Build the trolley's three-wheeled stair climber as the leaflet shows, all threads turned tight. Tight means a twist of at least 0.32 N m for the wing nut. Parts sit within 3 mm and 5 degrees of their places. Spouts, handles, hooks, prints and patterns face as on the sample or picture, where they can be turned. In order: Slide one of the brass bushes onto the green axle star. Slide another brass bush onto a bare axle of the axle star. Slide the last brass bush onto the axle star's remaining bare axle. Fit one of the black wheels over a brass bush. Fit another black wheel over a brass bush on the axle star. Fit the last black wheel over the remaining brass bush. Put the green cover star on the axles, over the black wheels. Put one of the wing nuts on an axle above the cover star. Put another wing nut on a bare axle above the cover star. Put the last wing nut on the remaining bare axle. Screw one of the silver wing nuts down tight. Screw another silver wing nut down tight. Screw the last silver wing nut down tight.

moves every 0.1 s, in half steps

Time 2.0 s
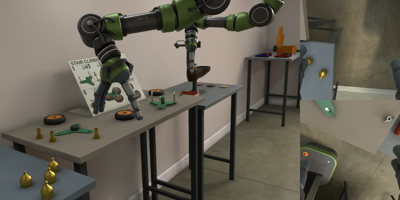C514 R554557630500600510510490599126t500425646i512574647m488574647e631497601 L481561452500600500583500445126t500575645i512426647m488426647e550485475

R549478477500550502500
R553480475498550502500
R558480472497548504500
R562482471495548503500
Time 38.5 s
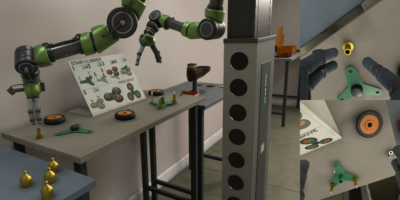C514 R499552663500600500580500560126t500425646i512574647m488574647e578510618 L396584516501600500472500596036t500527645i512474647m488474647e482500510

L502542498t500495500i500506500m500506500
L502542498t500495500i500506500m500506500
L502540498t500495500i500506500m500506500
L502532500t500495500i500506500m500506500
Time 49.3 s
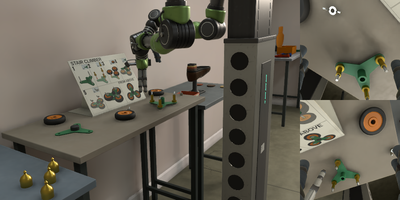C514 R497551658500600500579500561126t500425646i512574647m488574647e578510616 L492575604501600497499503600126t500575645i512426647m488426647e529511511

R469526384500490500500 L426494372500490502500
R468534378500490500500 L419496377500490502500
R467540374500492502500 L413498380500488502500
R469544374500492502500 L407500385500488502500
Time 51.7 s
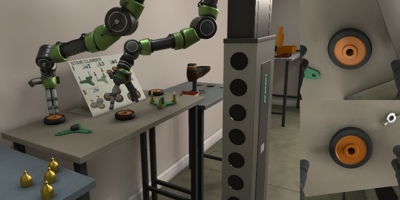C514 R472585569500600500562500578126t500425646i512574647m488574647e565508602 L395585562500600500464500593126t500575645i512426647m488426647e481499527

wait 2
L502498500
hold
R502498500
hold
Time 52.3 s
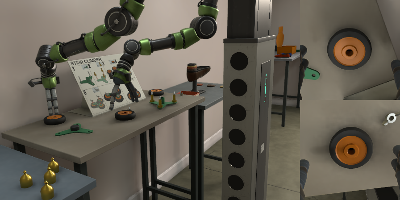C514 R472585569500600500562500578126t500425646i512574647m488574647e565508602 L395585562500600500464500593126t500575645i512426647m488426647e481499527

hold
hold
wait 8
R502510502t500505500i500495500m500495500 L504512503t500494500i500505500m500505500
R504522503 L504526503
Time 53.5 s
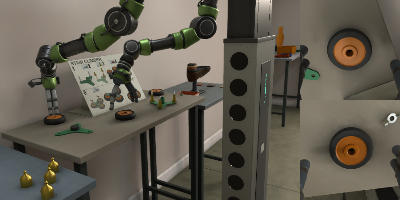C514 R472586569500600500562500578125t500428646i512571647m488571647e565508602 L395586562500600500464500593125t500572646i512429647m488429647e480499527

R504532503t500504500i500496500m500496500 L506538503498500500500t500495500i500505500m500504500
R504536503498500502500t500504500i500496500m500496500 L504542503t500495500i500504500m500504500
R504538501t500504500i500496500m500496500 L506542501t500495500i500504500m500504500
R504538501t500504500i500496500m500496500 L504538501t500495500i500504500m500504500
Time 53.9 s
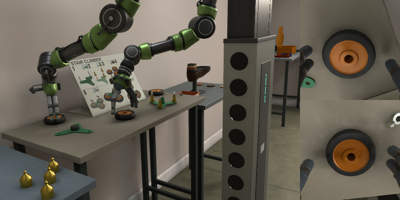C514 R472591569500600499562500578114t500433646i512565647m488565647e563508602 L395593562501600500464501593113t500565646i512435647m488435647e476496529

R504534501t500504500i500496500m500496500 L504530501t500495500i500504500m500504500
R504530501t500504500i500496500m500496500 L502520500t500495500i500504500m500504500
R504524501t500504499i500497499m500497499 L504512499t500495500i500504500m500504500
R502516500t500504499i500497499m500497499 Lt500495500i500504500m500503500
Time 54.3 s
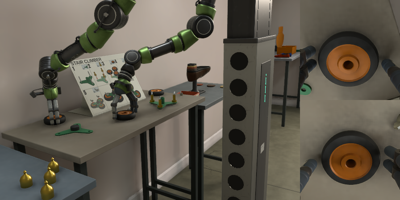C514 R472597569500600499562501578104t500439646i512560647m488560647e561507601 L395597562500600500464501593102t500559646i512440647m488440647e472493530

R502508500t500504500i500496500m500496500 Lt500495500i500504500m500503500
Rt500506500i500495500m500495500 Lt500495500i500504500m500504500
Rt500506500i500495500m500495500 Lt500495500i500504500
Rt500505500i500495500m500495500 Lt500495500i500504500m500504500
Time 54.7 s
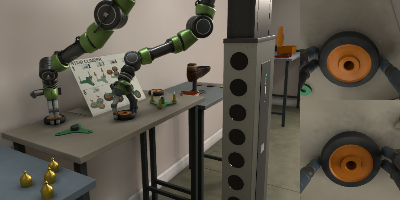C514 R472597569500600499562501578092t500445645i512555646m488555646e561507601 L395598562500600500464501593092t500553646i512445647m488443647e471493530

Rt500505500i500495500m500495500 Lt500495500i500504500m500504500
Rt500506500i500495500m500495500 Lt500501500i500504500m500504500
Rt500501500i500495500m500500501 Li500499500m500499500
Rt500505501m500496501 Lt500494500i500503500m500502500
Rt500510501i500493501m500491501 Lt500487500i500507501m500507501
Rt500516500i500489501m500488500 Lt500484500i500511501m500511501
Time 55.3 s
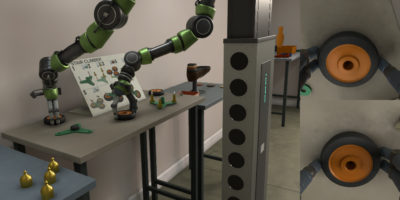C514 R472597569500600499562501578087t500448646i512552646m488553647e561507601 L395598562500600500464501593088t500550645i512446647m488445647e471493530

Li500512501
Ri500489500m500488500 Lt500486499i500513500m500512500
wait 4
L504494503
hold
L506494503
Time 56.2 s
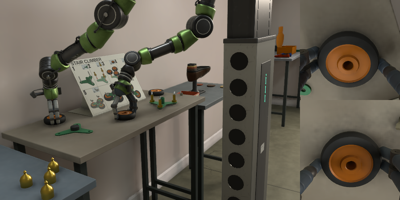C514 R472597569500600499562501578086t500449646i512551647m488552647e561507601 L395597562500600500464501593086t500550645i512447647m488446647e472493530

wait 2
L504496501
hold
R502494500
R504480501
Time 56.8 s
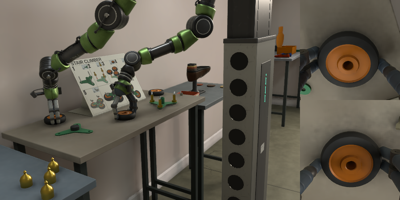C514 R472597569500600499562501578086t500449646i512551647m488552647e561507601 L396597563500600500464501593086t500550645i512447647m488446647e472493530

R509460506
R521434516500504500500
R541420530500508500500
R564420549500514500500
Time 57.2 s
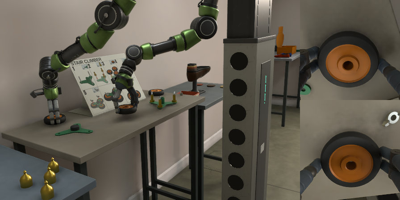C514 R474589571500600499564501577086t500449646i512551647m488552647e567509603 L395597563501600500464501593086t500550645i512447647m488446647e472493530

R582428562500516500500
R593438570500516500500
R598446575500516500500
R599454578500516500500
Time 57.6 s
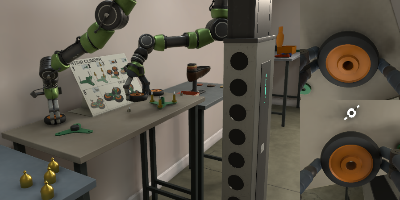C514 R488578582499600499570501571086t500449646i512551647m488552647e586511607 L396597563500600500464501593086t500550645i512447647m488446647e472493530

R601460578502516500500
R603468578502518500500
R598484575502518500500
R586506565500516498500
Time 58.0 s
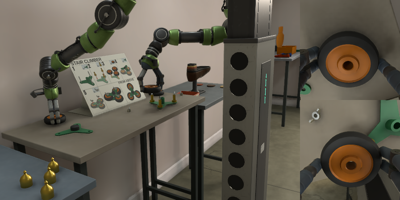C514 R504573594499600499577502564086t500449646i512551647m488552647e605510608 L396597563501600500464501593086t500550645i512447647m488446647e472493530

R564526549500512498500
R537536529
R518534513500504500500
hold
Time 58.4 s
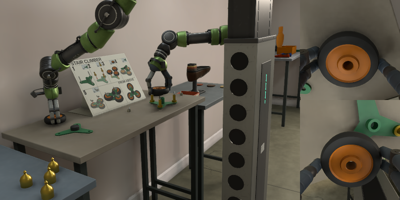C514 R512578601499600499580501560086t500449646i512551647m488552647e611509606 L396597563500600500464501593086t500550645i512447647m488446647e472493530

hold
hold
hold
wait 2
R502500498
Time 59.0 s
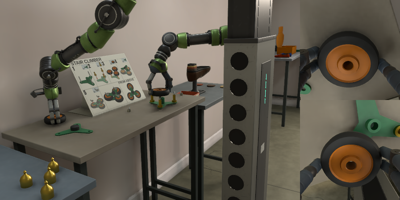C514 R512579601499600499580501560086t500449646i512551647m488552647e612509606 L396597563500600500464501593086t500550645i512447647m488446647e472493530

hold
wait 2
R502502498
R502506498502500500500
R502510498
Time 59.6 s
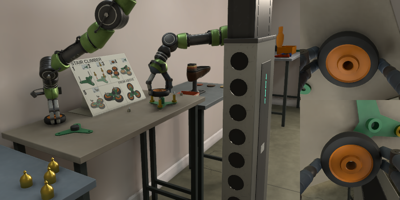C514 R512580600499600500580501560086t500449646i512551647m488552647e612509606 L396597563500600500464501593086t500550645i512447647m488446647e472493530

R502514500
R502526500
R502536500
R502544500
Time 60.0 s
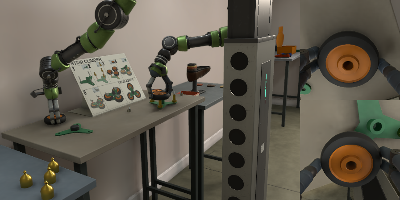C514 R512584600499600500580500560086t500449646i512551647m488552647e611509606 L396597563500600500464501593086t500550645i512447647m488446647e472493530

R502546500
R502538500
R502528500
R502520500
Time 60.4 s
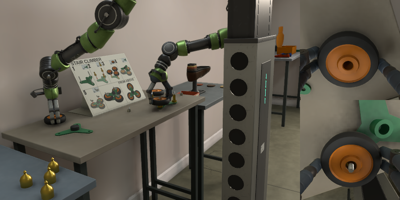C514 R512591601499600500580500560086t500449646i512551647m488552647e609509607 L396597563500600500464501593086t500550645i512447647m488446647e472493530

R502514498
hold
hold
hold
hold
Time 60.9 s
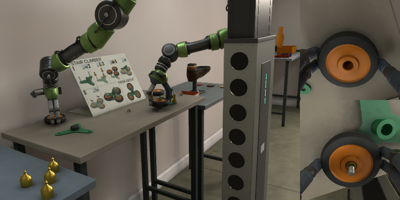C514 R512592600499600500580501560086t500449646i512551647m488552647e609509607 L396597563500600500464501593086t500550645i512447647m488446647e472493530

R502500500t500507500i500494500m500494500 L502480500
R502498500t500501500i500500501m500500501 L507464497
R502484500t500498500i500501500m500501500 L531448485500506502500
R502468500t500497500i500503500m500502500 L563440469500512502500
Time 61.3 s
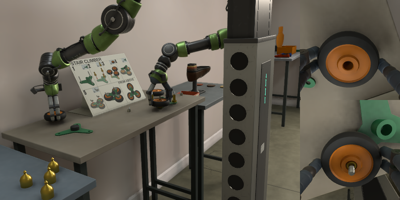C514 R512591600499600500580501560089t500447645i512553647m488554647e609509607 L397592562500600500465500594086t500550645i512447647m488446647e477497528

R504444501t500496500i500503500m500503500 L597442459500518500500
R503426505t500491500i500507500m500508500 L620448457500520500500
R502426535t500484500i500515500m500516500 L634456466500522500500
R497438573500498500500t500482500i500513501 L641464477498522500500
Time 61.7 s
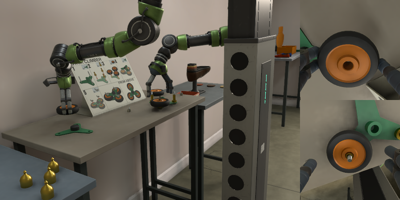C514 R512580603499600500580501560115t500434646i512565647m488567647e611509606 L416584555499600500476500597086t500550645i512447647m488446647e500507522

R496462607500496500500i500513499m500511499 L642468492498522498500
R493482627 L643470506498522498500
R493496635500496498500 L642472522500522498500
R495506637500496498500i500501500 L640474536500522498500
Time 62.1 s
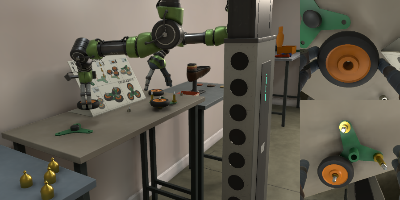C514 R510577623499600499579501561126t500425646i512574646m488574646e605510602 L438580557500600499488501599086t500550645i512447647m488446647e521511518

R495510637 L636476548500522500500
R495514637502496500500 L631478559500522500500
R494516639502496500500 L625480570500520500500
R494516639502496500500 L619482579500520498500
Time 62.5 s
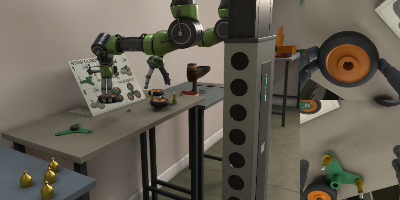C514 R509580645499600499578501563126t500425646i512574647m488574646e593511604 L459576566499600499499501600086t500550645i512447647m488446647e536511512

R494518639500496498500 L612484588500518498500
R495518637500496498500 L606484595502518498500
R493518635502496498500 L601486602502518498500
R494518629502496500500 L596488607502518498500
